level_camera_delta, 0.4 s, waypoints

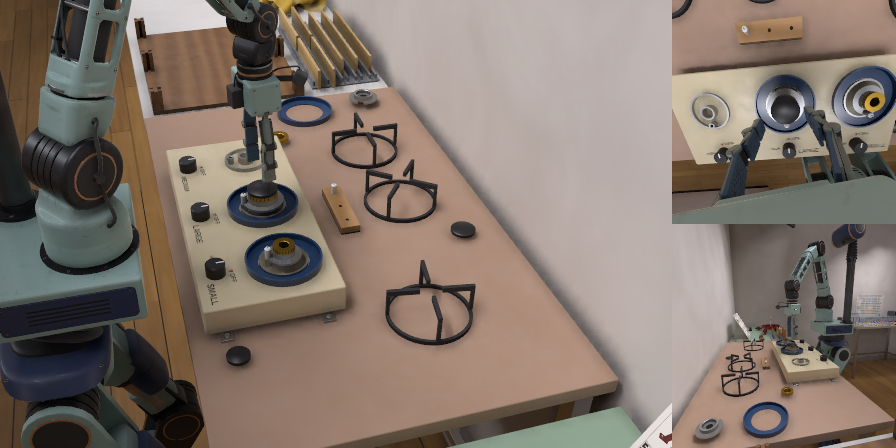R -140 802 1311, 0 100 0, 44 0 -90, 71. Base. Camera 966, 0 59 81, 100 0 0

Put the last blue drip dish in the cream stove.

R500500500500500500500 B496529500
